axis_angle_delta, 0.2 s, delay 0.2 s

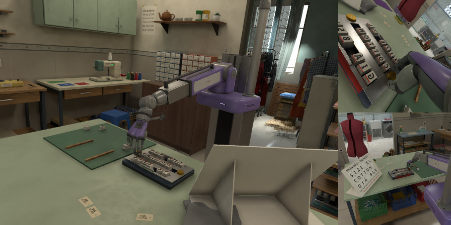R 744 79 48, 1 -1 -100, 87 50 0, 27, tips 15 27 122, 24 69 123, 6 68 123, -8 31 77, -17 32 68. Base. Camera 1354 862 518, -68 -68 -27, -72 69 8

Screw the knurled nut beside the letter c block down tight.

position: 0.0 0.0 -0.1; rotation: 0.09 0.03 -1.00 7.4; gripper: 0.4; thumb: 0.1 1.2 -0.4; index: -0.1 -0.8 -0.1; middle: 0.0 -0.6 -0.2; ring: 0.0 0.0 -0.2; little: 0.0 0.0 -0.1
base: 0.0 0.0 0.0
